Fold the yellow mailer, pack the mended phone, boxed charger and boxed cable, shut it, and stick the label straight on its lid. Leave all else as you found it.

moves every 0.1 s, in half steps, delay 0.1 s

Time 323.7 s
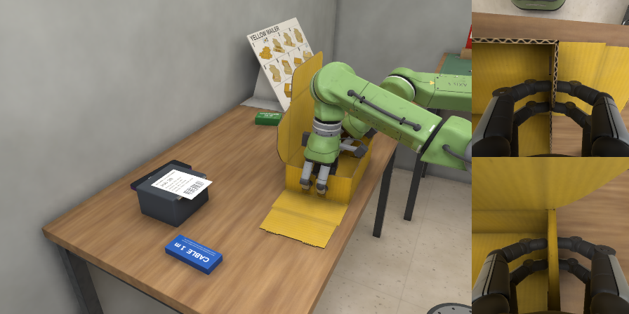C529 R560626483446577534548495588006t518490629i518512629m482511629r482489628e667573442 L541625428494600502451499413000t518510629i518495629m482494629r482508629e601576377

R502552500m500496498r500499500
R502538500t500499500i500497499m500498499r500499501
R502520500t500496501i500501500m500502500r500497502
R500506500t500494502i500504501m500505501r500495502
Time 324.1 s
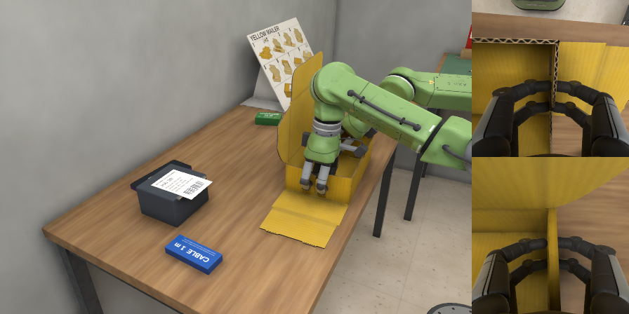C529 R560626482447578534548495588007t518489629i518512630m482512630r482488628e667573442 L541625428495600502452499413000t518510629i518495629m482494629r482508629e601576377

R500494500i500504501m500505501
R500490500i500504501m500504501 L500512498
R500488500i500502500
Rm500501500
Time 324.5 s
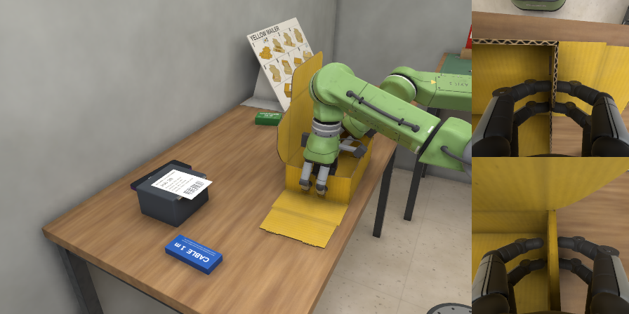C529 R560624482445576535548495587017t518483631i518516631m482516631r482484630e668573441 L541625428495600502452500412000t518510629i518495629m482494629r482509629e601576377

R500496500
hold
hold
hold
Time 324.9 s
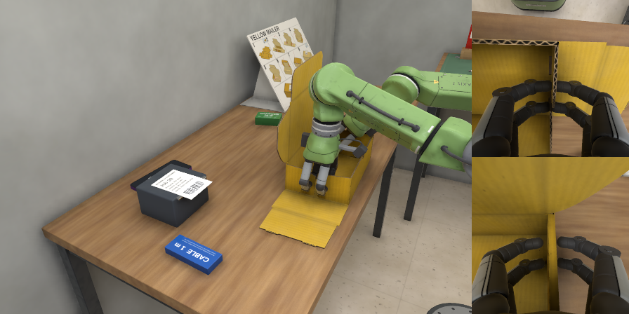C529 R560623483444574536549494587018t518483631i518517631m482517631r482483630e669573441 L541625428495600502452500413000t518510629i518495629m482494629r482509629e601576377

L502508500494500491500
L502504500491500486500
L502504500494500489500
hold
